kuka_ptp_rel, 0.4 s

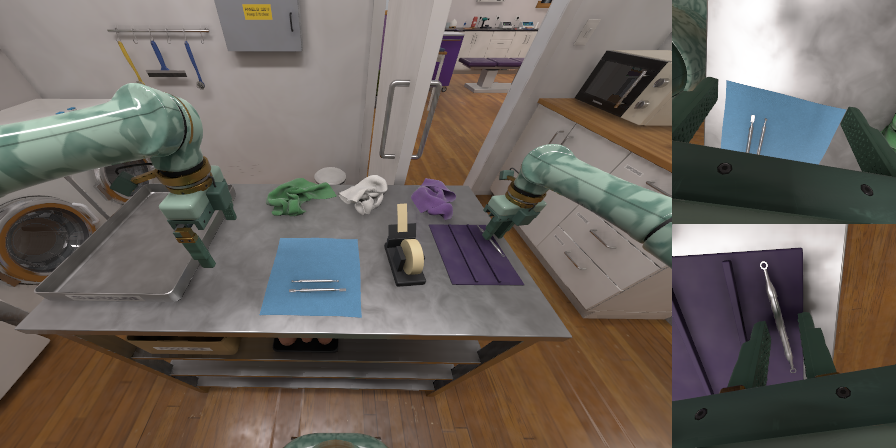R joints 82 51 -76 65 113 -103 36, 574 -429 28, 1 1 -100, 15 -99 -1, 26. L joints 105 51 -89 113 135 -116 12, 450 223 158, -1 0 -100, 100 1 -1, 110. Torso joints 300. Base. Head 0 45. Camera 163 0 478, 71 0 -71, 0 -100 0

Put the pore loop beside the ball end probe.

R: PTP_REL {A1 -0.42, A2 -0.22, A3 -0.02, A4 -0.19, A5 -0.41, A6 0.60, A7 -0.24}
